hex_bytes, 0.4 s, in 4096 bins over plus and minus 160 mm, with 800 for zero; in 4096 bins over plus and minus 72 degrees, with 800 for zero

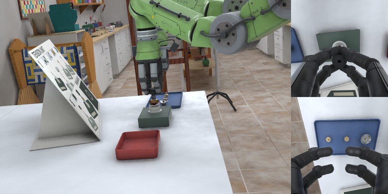R 33 242 1366, 0 100 0, -13 0 -99, 20, tips 18 -18 130, 18 18 130, -18 18 130, -18 -19 131. L -3 250 1115, 1 100 0, -26 0 -97, 0, tips 19 7 146, 18 -5 147, -18 -7 146, -18 6 146. Base. Camera 1262, -2 24 97, 99 10 0

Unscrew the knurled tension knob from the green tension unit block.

800800800800800800D658008008008008008008008008008008008007FE7FE8008048032ACFFF800800800800800800800800800800800800800800800
